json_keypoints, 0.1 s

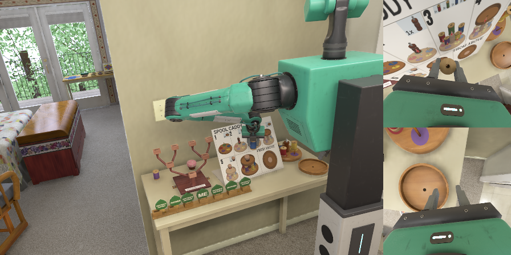R 391 -270 53, 32 13 -94, 39 -92 1, 44. L 429 132 191, 41 -18 -89, -42 -91 0, 33. Base. Camera -795 676 849, 91 -17 -38, -21 -97 -9
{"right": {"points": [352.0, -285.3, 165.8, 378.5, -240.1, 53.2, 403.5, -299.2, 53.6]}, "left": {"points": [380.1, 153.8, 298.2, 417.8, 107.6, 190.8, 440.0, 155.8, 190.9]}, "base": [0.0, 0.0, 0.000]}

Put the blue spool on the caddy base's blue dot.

{"right": {"points": [351.9, -284.7, 166.0, 378.4, -239.6, 53.4, 403.4, -298.7, 53.8]}, "left": {"points": [388.2, 97.8, 299.9, 432.6, 66.8, 192.3, 441.0, 85.7, 192.3]}}
